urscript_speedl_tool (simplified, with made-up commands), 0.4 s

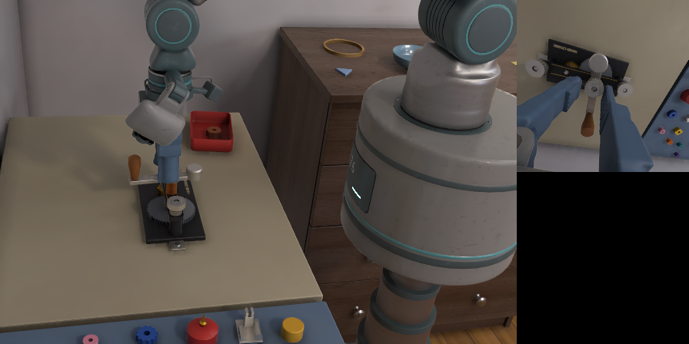R -90 556 876, 1 100 -7, 22 -7 -97, 36. Base. Camera 652, 5 52 85, 100 -10 0

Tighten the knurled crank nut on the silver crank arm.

speedl(in_tool([0.031, 0.005, 0.001, 0.00, 0.13, -1.88]), a=5)
rq_move(200)
set_base([0.000, 0.000, 0.000])
